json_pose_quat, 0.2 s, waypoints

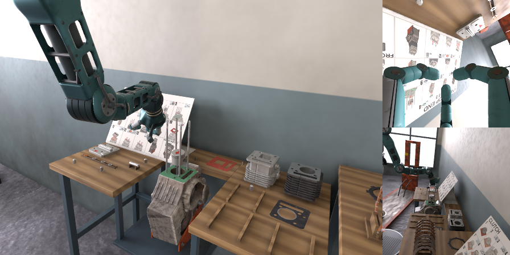R 486 338 161, 13 82 -56, -55 53 65, 26, tips 0 -21 137, 19 11 136, -18 11 136. Base. Camera -17 -500 485, 64 70 -32, 74 -67 4
{"arm": {"position": [0.486, 0.338, 0.161], "rotation": [0.187, -0.227, 0.854, 0.428], "gripper": 0.026, "thumb": [0.000, -0.021, 0.137], "index": [0.019, 0.011, 0.136], "middle": [-0.018, 0.011, 0.136]}, "base": [0.000, 0.000, 0.000]}

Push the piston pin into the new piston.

{"arm": {"position": [0.458, 0.336, 0.131], "rotation": [0.158, -0.359, 0.841, 0.372], "thumb": [0.000, -0.021, 0.136], "index": [0.018, 0.011, 0.136], "middle": [-0.019, 0.011, 0.136]}}
